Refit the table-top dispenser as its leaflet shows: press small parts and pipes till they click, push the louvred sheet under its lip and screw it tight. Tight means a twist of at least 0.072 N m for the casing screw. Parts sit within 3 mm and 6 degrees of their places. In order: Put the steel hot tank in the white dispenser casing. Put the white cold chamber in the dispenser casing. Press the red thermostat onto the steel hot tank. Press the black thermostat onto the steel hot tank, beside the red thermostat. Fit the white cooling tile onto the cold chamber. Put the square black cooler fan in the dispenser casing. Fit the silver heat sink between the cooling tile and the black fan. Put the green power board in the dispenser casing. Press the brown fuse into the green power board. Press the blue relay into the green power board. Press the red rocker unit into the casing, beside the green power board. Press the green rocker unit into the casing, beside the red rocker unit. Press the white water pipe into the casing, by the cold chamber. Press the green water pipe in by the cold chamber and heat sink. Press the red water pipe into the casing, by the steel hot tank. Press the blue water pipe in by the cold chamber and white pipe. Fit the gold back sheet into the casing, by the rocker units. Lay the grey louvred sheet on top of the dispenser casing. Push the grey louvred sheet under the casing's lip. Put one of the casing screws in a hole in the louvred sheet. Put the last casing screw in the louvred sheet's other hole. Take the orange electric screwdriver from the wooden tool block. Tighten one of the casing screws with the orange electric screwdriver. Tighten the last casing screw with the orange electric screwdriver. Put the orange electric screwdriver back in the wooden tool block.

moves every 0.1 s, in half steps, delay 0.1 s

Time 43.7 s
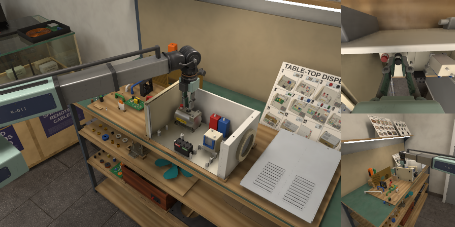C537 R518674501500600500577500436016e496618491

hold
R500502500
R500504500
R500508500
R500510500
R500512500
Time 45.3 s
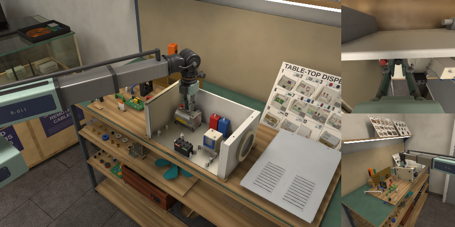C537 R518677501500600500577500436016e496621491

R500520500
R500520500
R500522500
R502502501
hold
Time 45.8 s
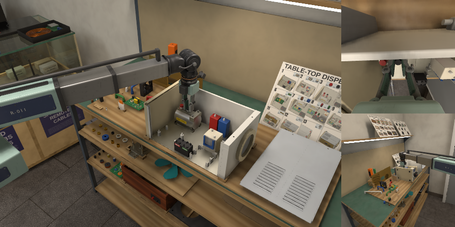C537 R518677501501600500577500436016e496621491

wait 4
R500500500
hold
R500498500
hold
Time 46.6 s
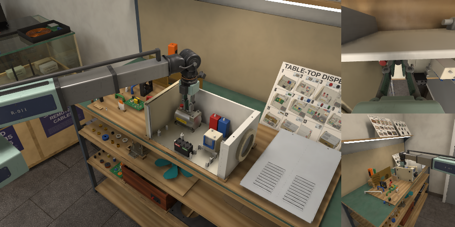C537 R518677501500600500577500436016e496621491

hold
hold
R500498500500500500510
R500498500500500500508
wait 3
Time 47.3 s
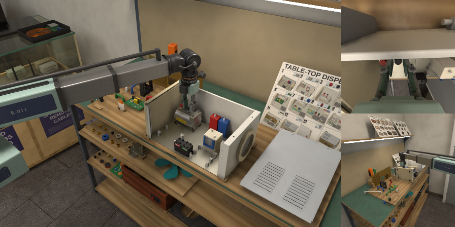C537 R519677501500600500577500436024e496621491

hold
R498482499
R500460500
R497428501500508500500
R496406502500516500500
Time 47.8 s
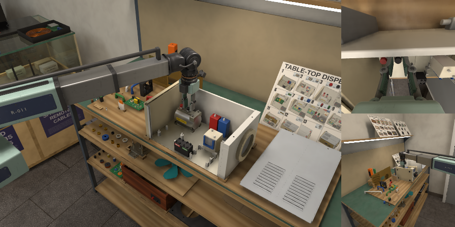C537 R518675501500600500577500436024e496619491

R490382505500528500500
R476366509500538500500
R448366520500548500500
R416382533500558500506
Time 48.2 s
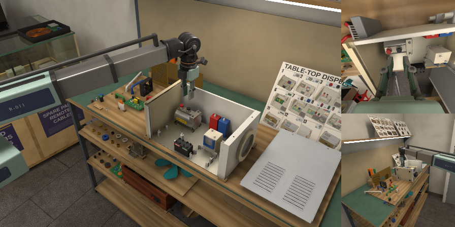C537 R516655502500600500566500425024e493599492

R385424547500564500500
R364468557500570500500
R353512560499572502500
R352540562500574500500
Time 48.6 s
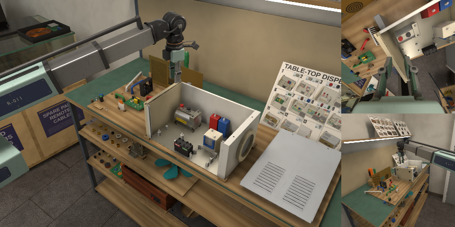C537 R501643508501600500540500408030e480591496

R353556560502576501500
R356566559502576501500
R357570558502576501500
R359572559502572501500
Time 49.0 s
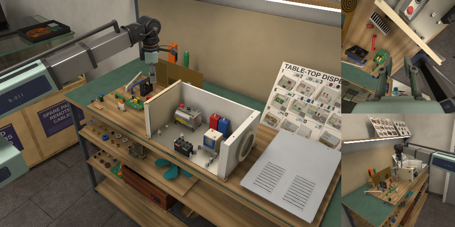C537 R477650518501600500499500400030e457597504

R360572557500568500500
R363576555502564501500
R375578550502556501500
R390580545502548501500
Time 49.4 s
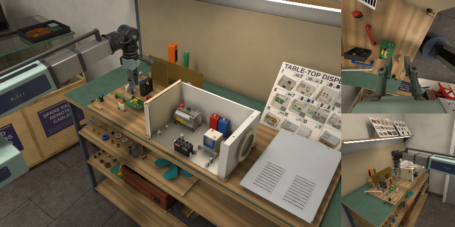C537 R452663529501600500457500409030e432611512

R414576537502536501500
R437570527499526502500
R460558515499516502500
R479544508500510500500
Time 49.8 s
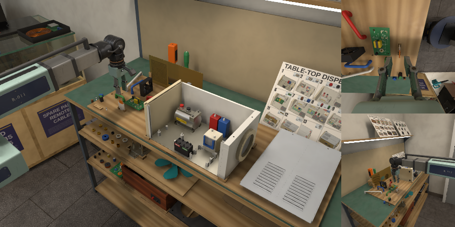C537 R438676534500600500440500420030e421621516

R491528504
hold
hold
hold
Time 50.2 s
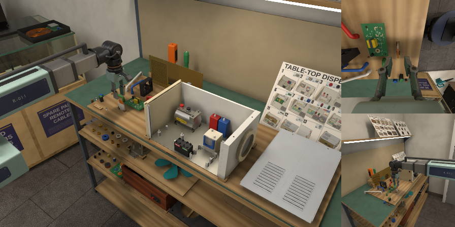C537 R436680535500600500437500422030e420623516

hold
R500520500502502501500
R501538498
R501548498
R501544498
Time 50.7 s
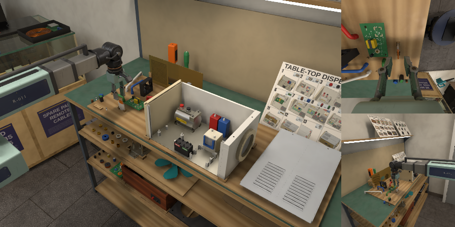C537 R436684535500600500437500422030e420627516

R500528500
hold
hold
hold
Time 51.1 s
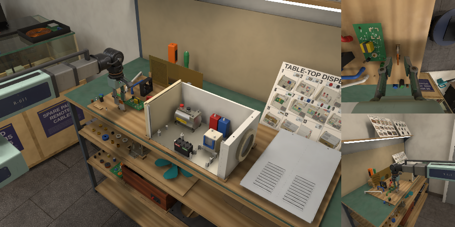C537 R436688535500600500437500423030e420630516

R500500500500500500470
hold
hold
hold
hold
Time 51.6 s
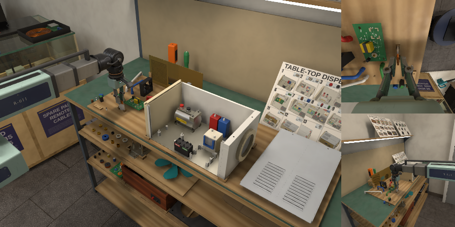C537 R436688535500600500437500423003e420630516

hold
R500496500
R500480500
R500460500
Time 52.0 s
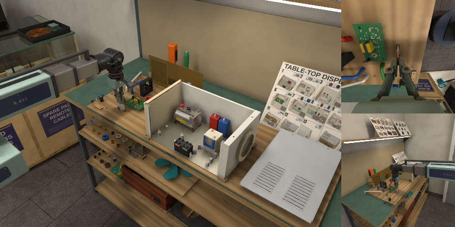C537 R436688535500600500437500423003e420630516

R500432500
R501410498
R509384494
R517366487
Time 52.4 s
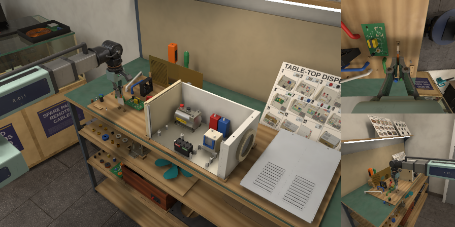C537 R436677535500600501437500423003e420623516

R533356473
R550356460
R572370443
R591386429
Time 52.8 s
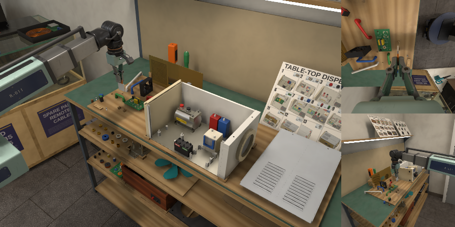C537 R443652530500600501437501423003e427599511

R608412416
R618434406
R627458400
R631472397
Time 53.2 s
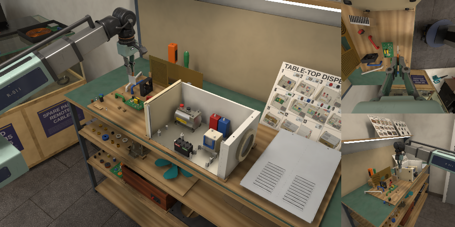C537 R459640517500600501437501423003e438590503

R632480396
R632484396
R631484397
R631486397
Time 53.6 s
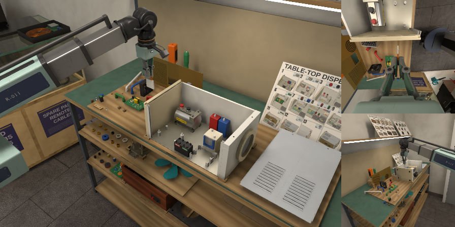C537 R480637501499600501437500423003e457586490

R631486397
R632486396
R632490396498502499500
R631496397
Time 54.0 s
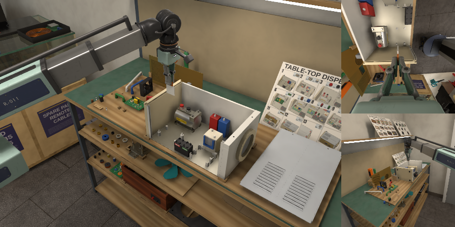C537 R501634484500600501437500423003e477584476

R630512399
R626532401
R615562408
R598588420
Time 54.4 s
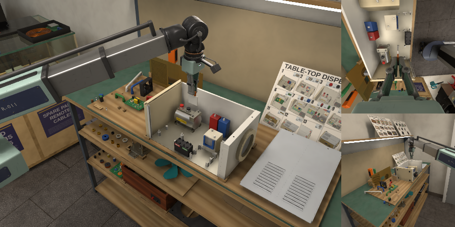C537 R522637468499600500436500423003e497584463

R574610440
R551616459
R531608477
R516594486
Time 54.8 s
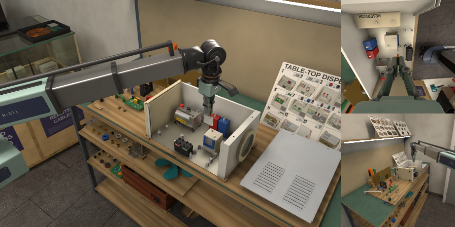C537 R535656458499600500436500423003e511602452

R509572494
R502550497
R500530500
hold
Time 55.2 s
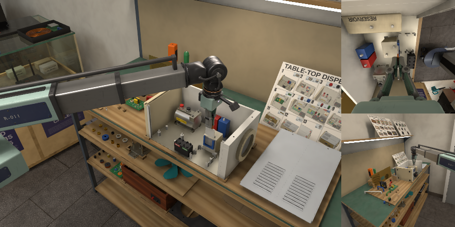C537 R536666457500600500436500423003e511611452

R500504500
hold
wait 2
R500504500
R500508500
